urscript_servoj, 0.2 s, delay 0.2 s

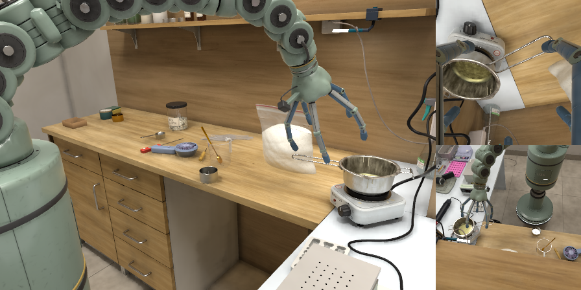R joints 9 21 18 8 -2 18 -63, 666 -368 199, 45 -13 -88, 85 35 39, 160, tips 0 -86 192, 82 -27 192, 50 69 192, -50 69 192, -82 -27 192. Torso joints 133. Camera -132 -691 485, 71 62 -34, 64 -76 -5
servoj([0.1539, 0.3708, 0.3105, 0.1446, -0.0414, 0.3108, -1.0930])
rq_move(32)
set_thumb([0.000, -0.086, 0.192])
set_index([0.082, -0.027, 0.192])
set_middle([0.050, 0.069, 0.192])
set_ring([-0.050, 0.069, 0.192])
set_little([-0.082, -0.027, 0.192])
set_torso([0.133])

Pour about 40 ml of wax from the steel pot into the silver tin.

servoj([0.4656, 0.4769, 0.1566, 0.0020, 0.1981, 0.4248, -1.1573])
rq_move(31)
set_index([0.082, -0.026, 0.192])
set_middle([0.051, 0.070, 0.192])
set_ring([-0.051, 0.070, 0.192])
set_little([-0.082, -0.026, 0.192])
